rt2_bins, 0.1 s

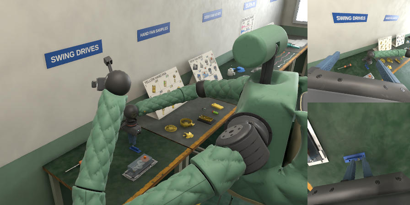R 751 -203 54, 0 0 -100, 98 -22 0, 20. L 628 156 591, 65 -66 -39, -74 -67 -10, 110. Base. Camera 14 1001 1022, 39 -80 -45, -90 -44 0

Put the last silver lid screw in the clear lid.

0 128 128 125 128 128 128 209 128 128 128 128 128 128 0 128 128 128
